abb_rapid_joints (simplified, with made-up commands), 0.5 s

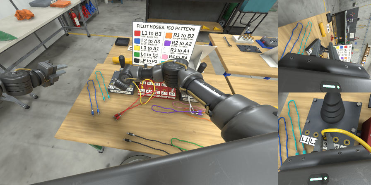R joints 73 -1 -102 64 -43 -44 -45, 682 22 78, 67 7 -74, 12 -99 0, 13. L joints 89 65 -102 116 -15 -28 -19, 633 301 306, 83 -35 -44, 19 -56 81, 27. Torso joints 804. Base. Head -10 53. Camera 120 -13 691, 59 -11 -80, -18 -98 0
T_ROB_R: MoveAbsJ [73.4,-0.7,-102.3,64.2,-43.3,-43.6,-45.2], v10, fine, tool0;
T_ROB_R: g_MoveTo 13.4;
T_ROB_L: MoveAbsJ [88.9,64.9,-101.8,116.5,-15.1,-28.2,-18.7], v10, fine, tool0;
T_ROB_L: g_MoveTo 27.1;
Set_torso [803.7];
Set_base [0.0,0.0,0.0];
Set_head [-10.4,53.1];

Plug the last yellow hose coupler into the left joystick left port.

T_ROB_R: MoveAbsJ [72.5,-1.5,-102.7,61.6,-42.6,-41.9,-46.3], v30, fine, tool0;
T_ROB_R: g_MoveTo 0.4;
T_ROB_L: MoveAbsJ [88.9,64.6,-101.8,115.9,-15.2,-27.8,-18.5], v10, fine, tool0;
Set_torso [802.6];
